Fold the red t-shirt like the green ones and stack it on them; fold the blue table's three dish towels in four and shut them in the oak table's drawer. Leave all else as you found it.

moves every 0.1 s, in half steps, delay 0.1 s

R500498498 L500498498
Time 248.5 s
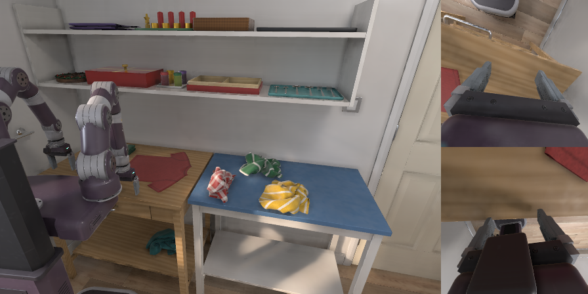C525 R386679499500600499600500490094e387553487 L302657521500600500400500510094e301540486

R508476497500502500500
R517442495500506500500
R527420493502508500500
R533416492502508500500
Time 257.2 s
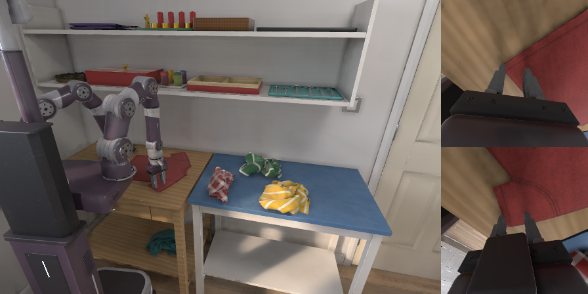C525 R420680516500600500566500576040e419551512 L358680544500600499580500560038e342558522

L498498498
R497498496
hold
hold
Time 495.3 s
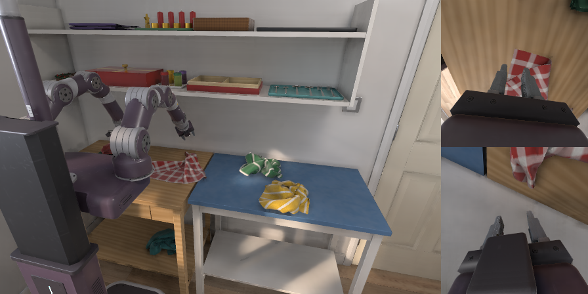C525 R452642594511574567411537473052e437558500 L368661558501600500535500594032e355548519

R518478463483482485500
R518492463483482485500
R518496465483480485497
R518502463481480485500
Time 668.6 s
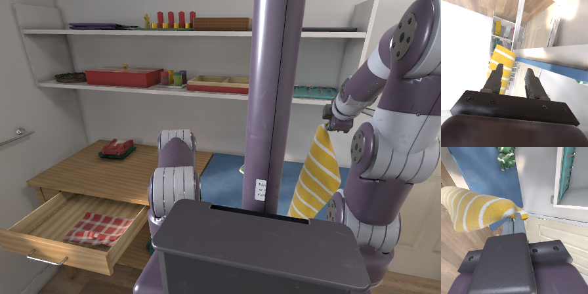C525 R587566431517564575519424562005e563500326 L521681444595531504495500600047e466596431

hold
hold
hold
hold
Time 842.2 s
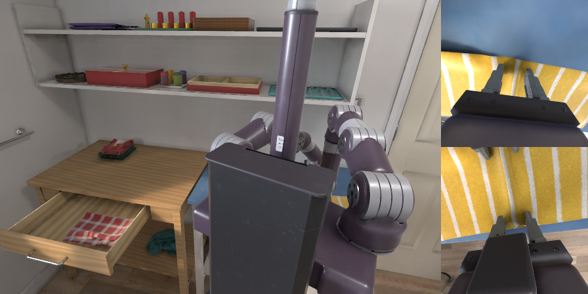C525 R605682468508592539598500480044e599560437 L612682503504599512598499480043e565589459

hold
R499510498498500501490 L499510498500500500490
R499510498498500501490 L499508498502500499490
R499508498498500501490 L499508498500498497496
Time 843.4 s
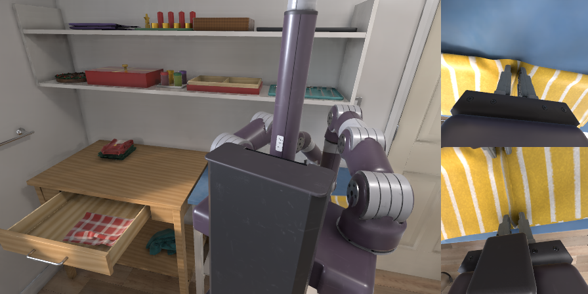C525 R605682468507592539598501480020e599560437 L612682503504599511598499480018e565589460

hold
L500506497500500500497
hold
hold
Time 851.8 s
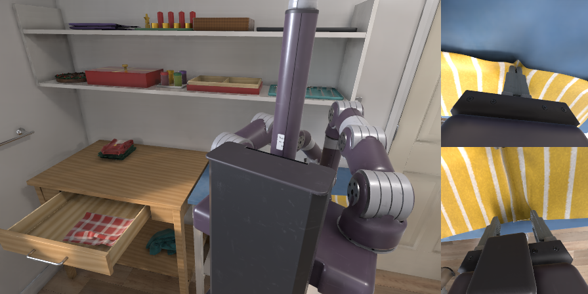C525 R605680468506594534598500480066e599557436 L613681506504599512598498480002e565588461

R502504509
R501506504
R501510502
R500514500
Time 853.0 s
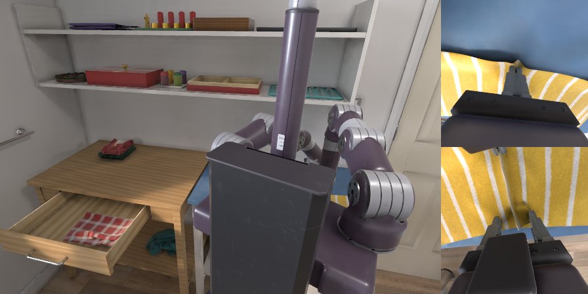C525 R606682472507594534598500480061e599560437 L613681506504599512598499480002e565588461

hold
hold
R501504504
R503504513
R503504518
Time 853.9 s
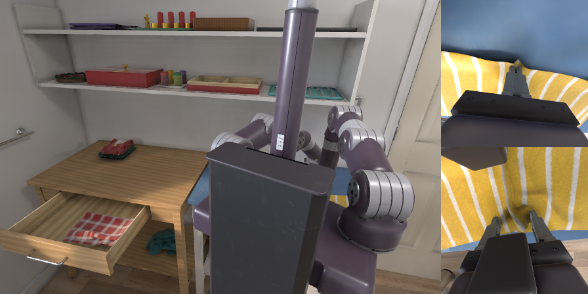C525 R607682475507594533598500480065e600561437 L613681506504599512598499480002e565588461

R499500506
R500490503
R497482500
R495484491
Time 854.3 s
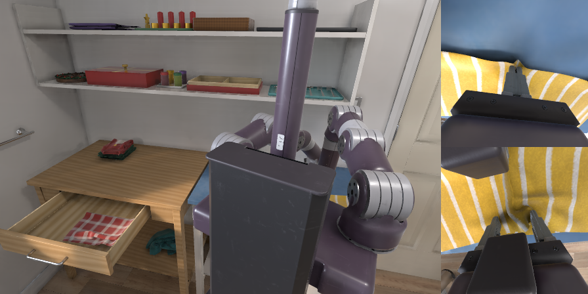C525 R607682477507594534598500480065e600560437 L613681506504599512598499480002e565588461

R494490482500500500500
R491496469
R489498463
R492498473
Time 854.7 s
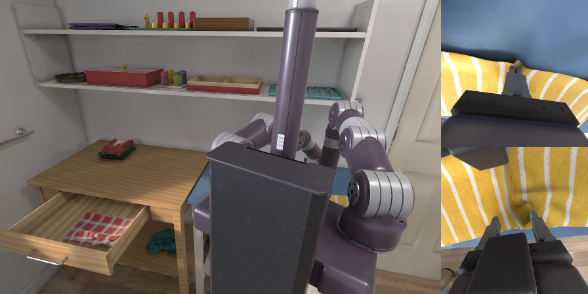C525 R606680473506594534598500480065e599557436 L613681506504599512598498480002e565588461

hold
hold
hold
hold
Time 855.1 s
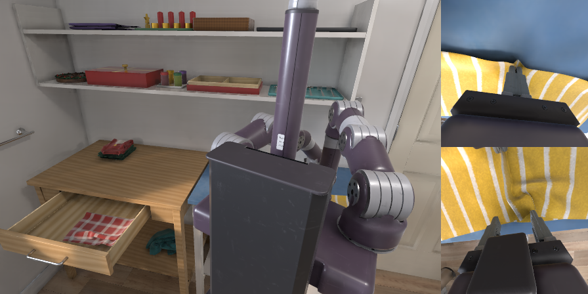C525 R605680470506594534598501480065e599557436 L613681506504599512598499480002e565588461

R499500498498504501495
R500504500498508501489
R500506500498508501500
R500504497498508501500
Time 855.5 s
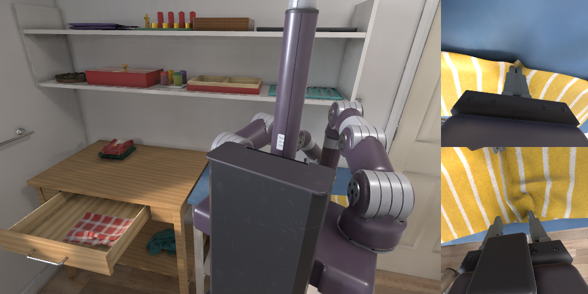C525 R605680470507594533597501476054e599557436 L613681506504599512598499480002e565588461

hold
R499500498
hold
hold
R499502498
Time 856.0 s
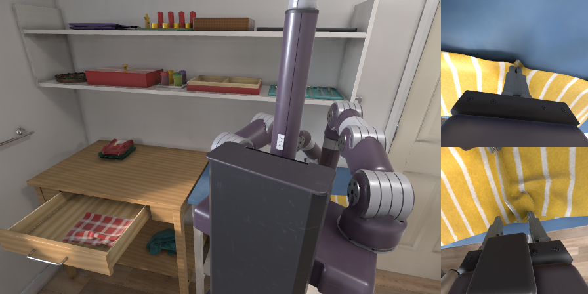C525 R605681470507594532596501474054e599558437 L613681506504599512598499480002e565588461

R499504498
R499506498
R499506498
R499506498
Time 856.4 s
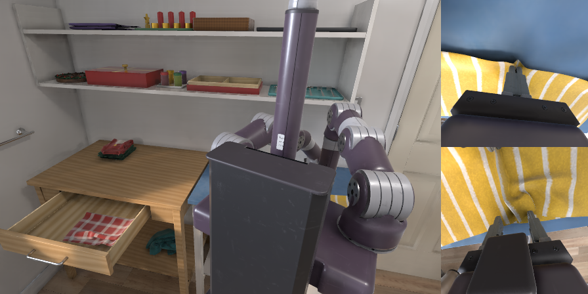C525 R605682470507594532596501474054e599559437 L613681506504599512598499480002e565588461

R500506497
R500506497
hold
hold
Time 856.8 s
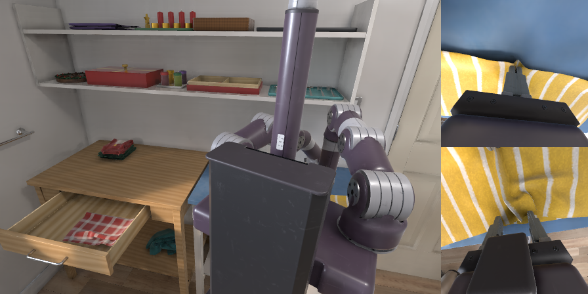C525 R605683470507594532596501474054e599560437 L613681506504599512598498480002e565588461

R496506501499500498496
R491506502500500500490
R488506501500500500500
R490506500500500500496
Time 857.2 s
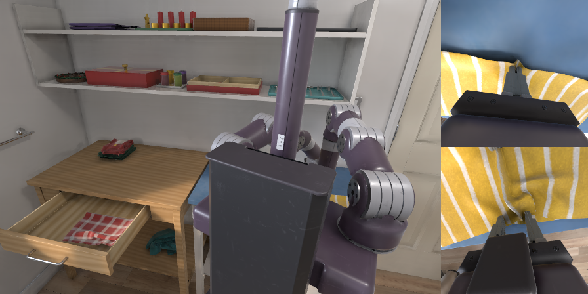C525 R604683470507594532596501474044e598560437 L613681506504599512598499480002e565588461

R487506500
R487506500500500500495
R489506499
R490506500499500498495
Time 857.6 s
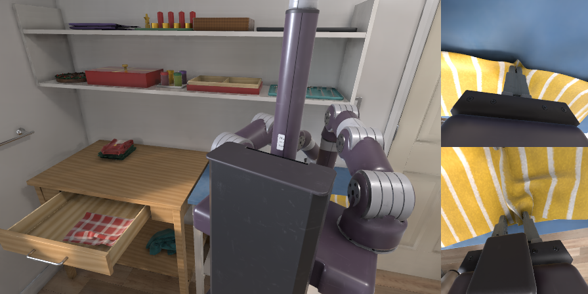C525 R603683471507594532597502474035e597560437 L613681506504599512598499480002e565588461

R490506500
R490506500498500501496
R492506499
R493504498500500500495
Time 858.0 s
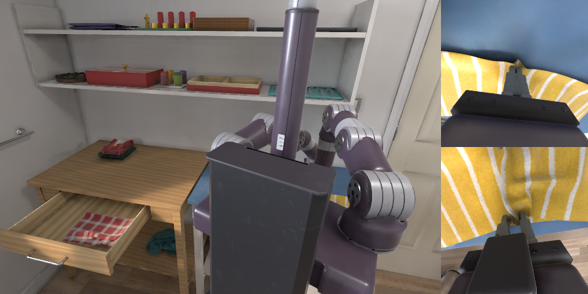C525 R601683471508594532596501474025e595560438 L613681506504599512598499480002e565588461

R492504499
R492506499500500500495
R492506499
R492506499498500501494
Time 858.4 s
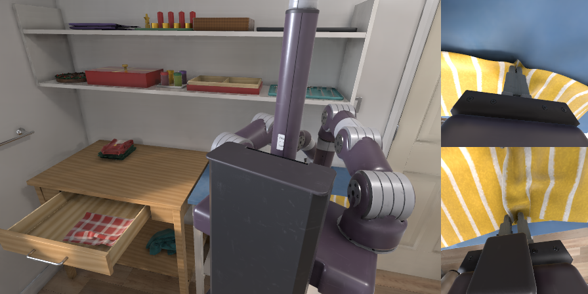C525 R600683471508594532596501474016e594560438 L613681506504599512598499480002e565588461

hold
R493506501500500500497
hold
hold
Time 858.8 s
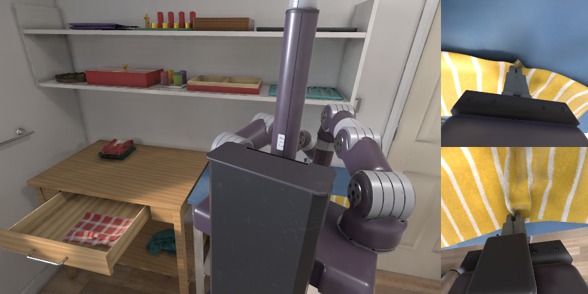C525 R600683471508595532596501474006e594560438 L613681506504599512598499480002e565588461

hold
hold
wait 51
R497488500 L496482498
R499472498500496503500 L493468498
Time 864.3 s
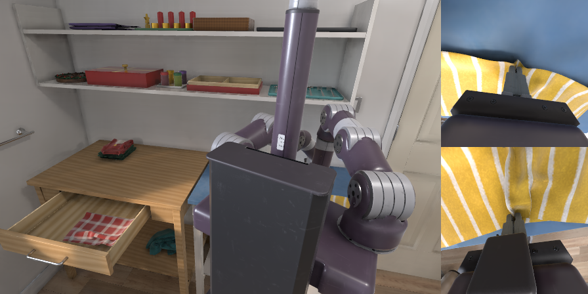C525 R600683471508595532596500474005e593560438 L613681506504599512598499480002e565588461

R502460496501494502495 L490460497
R505458494501496502500 L491460495502500499500
R506458495501496502500 L494460495
R506458495500496500500 L492460496
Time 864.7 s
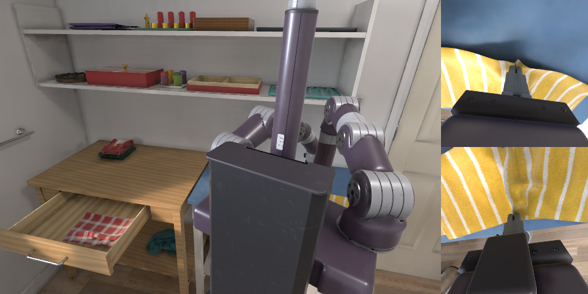C525 R600674471506594532597502477002e595553436 L611673506505599513598498480002e564579461

R505458496500496500500 L490460497
R503460498500496500500 L493464498500500500500
R502476496 L496476498
R500492497
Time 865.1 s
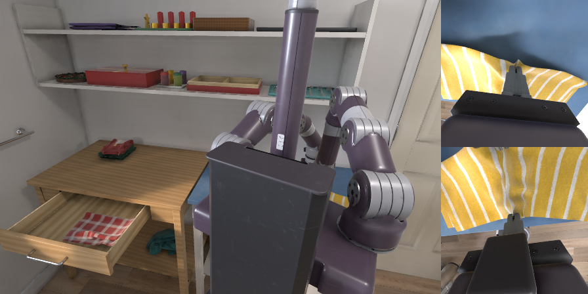C525 R601666471505594533598502480002e596545432 L610665505505599513598497480002e563571460

hold
hold
hold
hold
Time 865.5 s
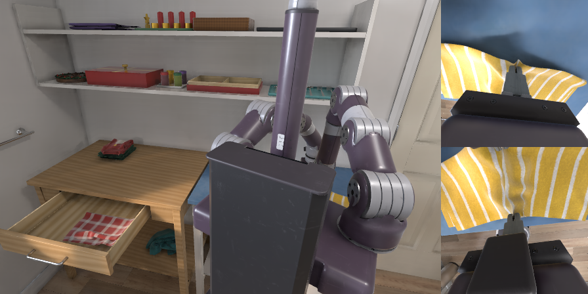C525 R601666471505595532598502480002e596544432 L610665505505599513598498480002e563570460

L499498496
hold
hold
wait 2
R501504512506500501500
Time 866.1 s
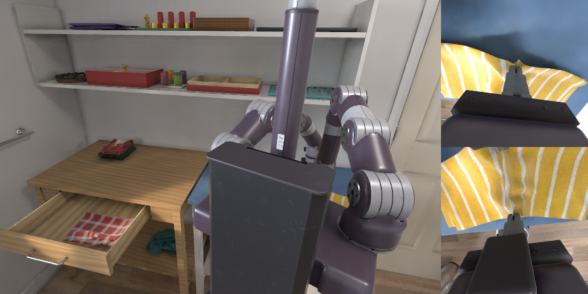C525 R601666471505594532598502480002e596544432 L610665505505599513598498480002e563570460

R507510525510502500500
R508516529513502500500
R506516528514502499500
R505516526514504499500
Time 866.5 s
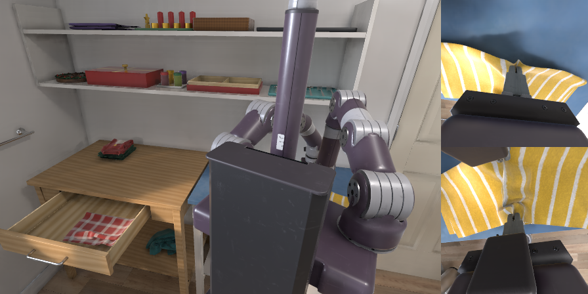C525 R603669476505592539598504479002e597548433 L610665505505599513598498480002e563570460

R506518524512504499500
R506520524512502499500
R504522522512500499500
R506524521512500499500
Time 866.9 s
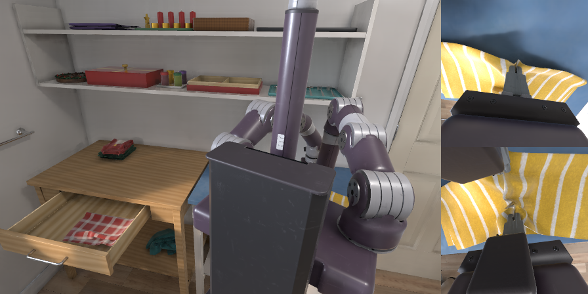C525 R604673481506589546597505477002e597554435 L610665505505599513598498480002e563570460

R503522518509500498500
R502512509
hold
L498496497
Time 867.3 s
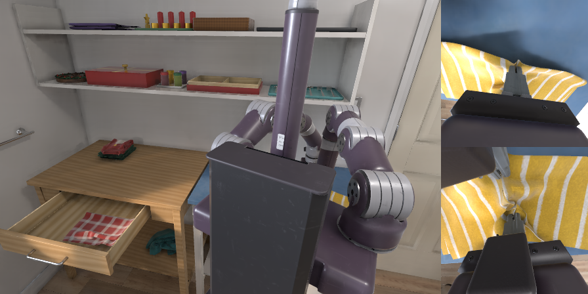C525 R605678485507586551597505478002e598560437 L610665505505599513598498480002e563570460

R499498498
hold
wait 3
R499496498500500500521
R499496498502500499540
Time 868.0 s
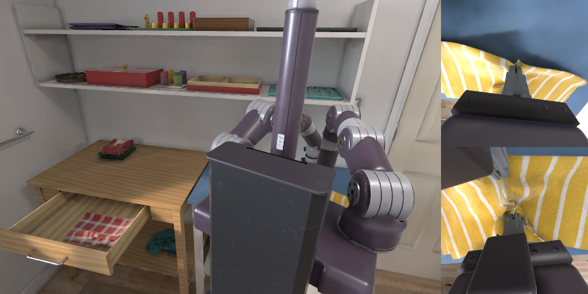C525 R605677485507586551597505478002e598560437 L610665505505599513598498480002e563570460

R499494498502500499534
R499490496498500501510
R498482491494500502500
R496476485488502504506
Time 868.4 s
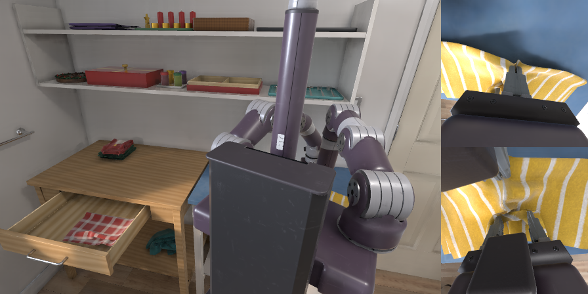C525 R604677485507586551597505478053e598559437 L610665505505599513598498480002e563570460

R494474479485502504500
R493478475482502503500
R491488472482502503500
R490500467482504503500
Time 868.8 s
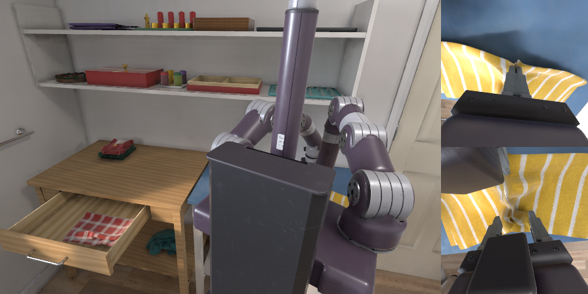C525 R604672482506590543597505476058e598552435 L610665505505599513598498480002e563570460

R491512462482504503500
R489520460482504503500
R492514473
R497504490496502501500
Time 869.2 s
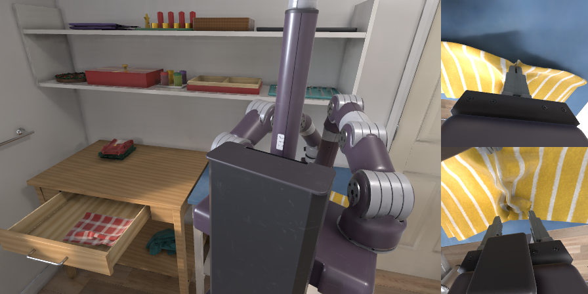C525 R602674473504595529596504473058e597552435 L610665505505599513598498480002e563570460

hold
hold
hold
hold
R492510493494500502497 L499498498496500501500
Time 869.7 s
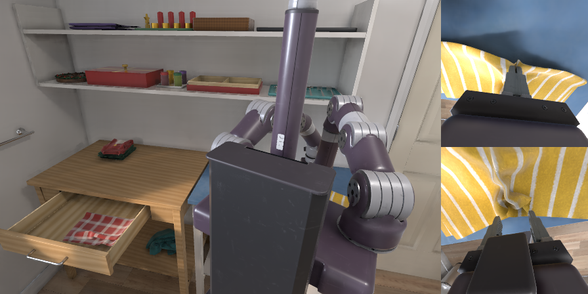C525 R602674472504596527596504472058e597552435 L610665505505599513598498480002e563570460

R486520488490500503500 L499498498494500502500
R487522493487500503500 L499500498492500503500
R490518497486500501497 L499500498492500503500
R495514504490500500500 L498500497492500503500
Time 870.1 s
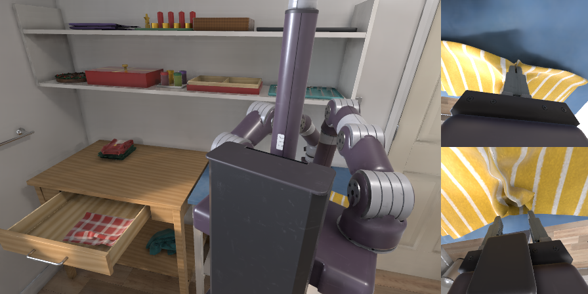C525 R600678471502598521596504472055e596555436 L610665505504600509598498480002e563572461

R500512510493500501500e498514504 L498500497494500502500e506502511
R503508518493500501500e503522508 L498498497496500501500
R506506524493500501500
R505502516 L499498498498500501500
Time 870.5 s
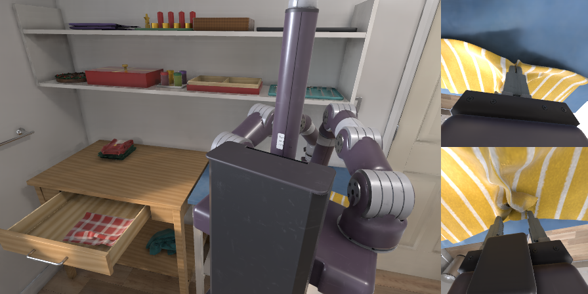C525 R600681474502599513596502472052e596559438 L609665505502600504598499480002e564572463

hold
L499498498
hold
hold
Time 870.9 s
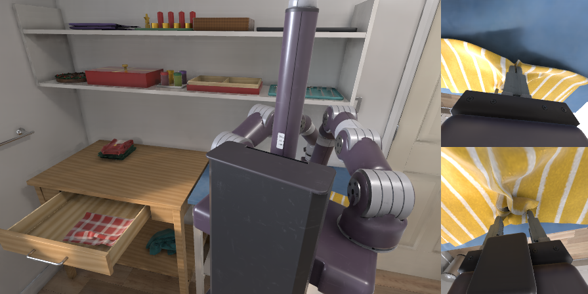C525 R600682476502599512596502471052e596561438 L609665505501600503598500480002e564573463

hold
R499504498
R499510498
R499512498
R499510498
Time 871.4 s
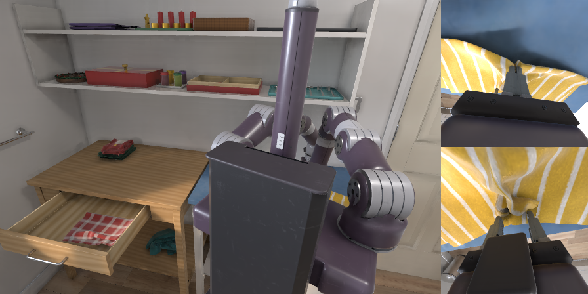C525 R600683476502599512596502471052e596562438 L609665505501600503598500480002e564573463

hold
hold
hold
R499506498501500502490
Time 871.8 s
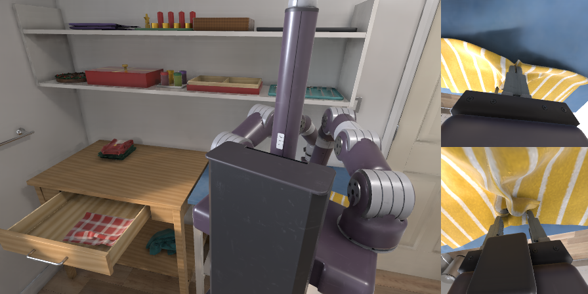C525 R600683476502599512596501471052e596563439 L609665505501600504598499480002e564573463

R499506498501500502490
R499504498501500502497
hold
R497504500501498502490
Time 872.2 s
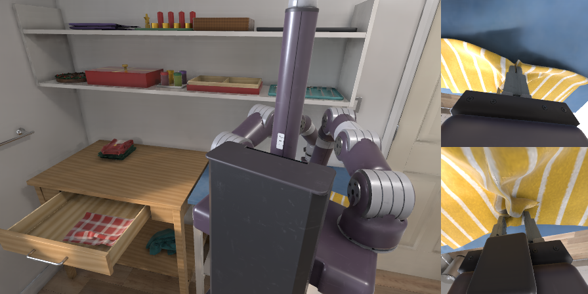C525 R601684476502599512596501471040e596563439 L609665505501600504598500480002e564573463

R497504500501498502490
R497504500501500502496
hold
R497504500500500500490
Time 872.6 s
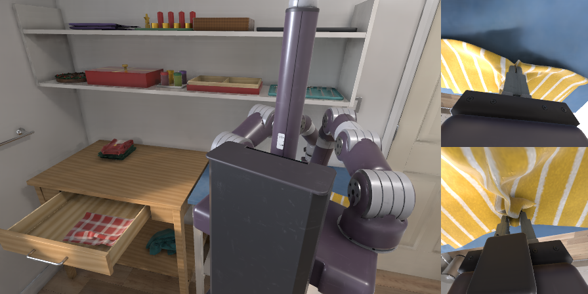C525 R601684476502599512596501472027e596563439 L609665505501600504598500480002e564573463

R497504500500500500490
R496504498501500502495
hold
hold
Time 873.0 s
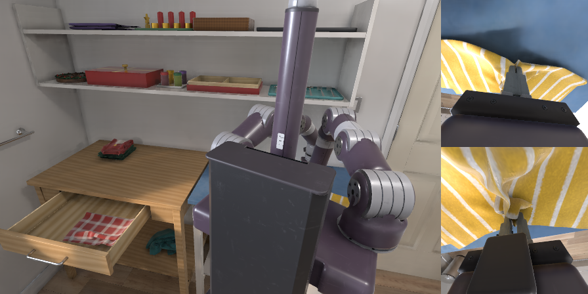C525 R600684476502599512596501472014e596563439 L609665505501600504598500480002e564573463

R499504498500500500493
R499504498498500501493
hold
R500504497500500500500
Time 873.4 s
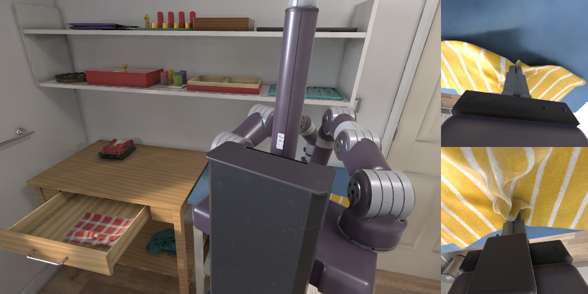C525 R600683476502599512596502472006e596563439 L609665505501600504598500480002e564573463

hold
R498504497
hold
hold
